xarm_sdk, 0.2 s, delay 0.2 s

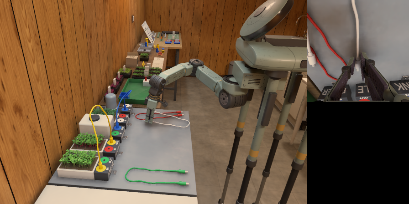R 673 -30 32, 17 -3 -98, 14 99 0, 14. Base. Camera 560 1157 751, 7 -89 -45, -100 -9 2
arm.set_servo_cartesian([673.2, -30.5, 32.4, -179.9, 10.0, 172.0])
arm.set_gripper_position(102)
base.move(0.0, 0.0, 0.0)

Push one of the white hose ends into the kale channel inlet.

arm.set_servo_cartesian([678.7, -25.6, 70.4, -183.4, 11.5, 154.6])
arm.set_gripper_position(1)
base.move(-0.1, 0.0, 0.0)
